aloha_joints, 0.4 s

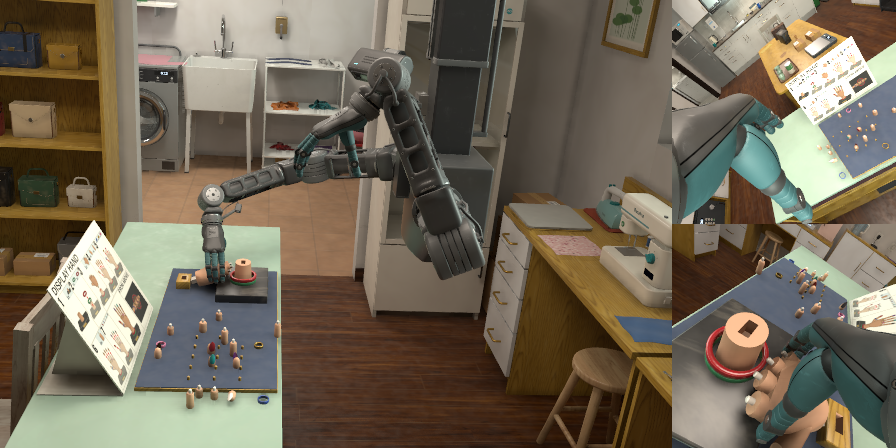R joints 76 35 -90 62 121 -69 -73, 593 -169 62, -10 -1 -99, -4 100 0, 94, tips 15 -9 124, 22 100 125, 3 99 125, -13 96 122. L joints 126 80 -62 110 99 -115 32, 338 408 561, 0 0 -100, -100 0 0, 96, tips 15 12 123, 21 -106 124, 4 -106 125, -13 -107 122. Torso joints 308. Base. Camera 455 1817 980, -9 -93 -35, -99 7 7
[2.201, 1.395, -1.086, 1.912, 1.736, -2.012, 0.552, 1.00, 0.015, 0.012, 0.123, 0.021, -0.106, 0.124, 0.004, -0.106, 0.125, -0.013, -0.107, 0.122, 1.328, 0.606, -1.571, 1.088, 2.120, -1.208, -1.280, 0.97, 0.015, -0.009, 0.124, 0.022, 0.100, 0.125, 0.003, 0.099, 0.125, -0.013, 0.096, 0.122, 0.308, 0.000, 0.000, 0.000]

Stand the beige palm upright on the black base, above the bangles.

[2.201, 1.394, -1.086, 1.911, 1.736, -2.013, 0.552, 1.00, 0.015, 0.012, 0.123, 0.021, -0.106, 0.124, 0.004, -0.106, 0.125, -0.013, -0.107, 0.122, 1.390, 0.647, -1.549, 1.157, 2.128, -1.249, -1.204, 0.82, 0.015, 0.025, 0.127, 0.021, 0.078, 0.127, 0.004, 0.090, 0.126, -0.013, 0.091, 0.123, 0.307, 0.000, 0.000, 0.000]
